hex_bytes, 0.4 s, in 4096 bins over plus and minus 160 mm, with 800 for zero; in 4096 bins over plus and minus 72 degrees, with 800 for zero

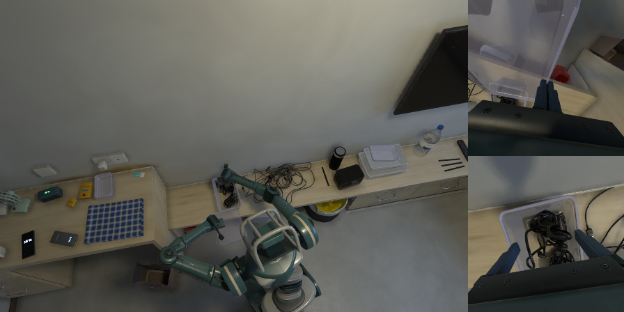R -184 1905 890, -10 98 15, 97 6 24, 110. L -231 1806 559, -4 99 14, -96 0 -29, 1. Base. Camera 1998, -6 86 50, 100 7 0

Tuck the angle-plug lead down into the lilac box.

7E97FB876800800800000800800800800800800FF2800800800
